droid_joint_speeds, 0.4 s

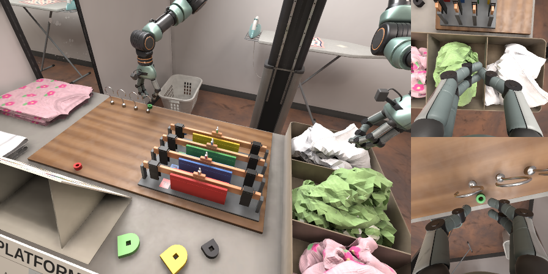R joints -2 44 66 48 -71 83, 366 -569 898, 0 0 -100, -17 -99 0, 30, tips 0 -24 146, 12 23 147, -12 23 147. L joints 33 5 68 30 -100 2, 587 180 1046, 1 -42 -91, -100 0 -1, 0, tips 0 6 144, 12 -3 146, -12 -3 146. Torso joints 937. Base. Camera 1125 -103 1397, -74 -18 -64, -29 95 6

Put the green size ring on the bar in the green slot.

[0.05, -0.04, -0.08, -0.05, 0.00, -0.04, 0.76, 0.000, 0.000, 0.000, 0.000, 0.000, 0.000, 0.000, 0.000, 0.000, 0.00, 0.00, 0.00, 0.00, 0.00, 0.00, 1.00, 0.000, 0.000, 0.000, 0.000, 0.000, 0.000, 0.000, 0.000, 0.000, 0.000, 0.000, 0.000, 0.000]
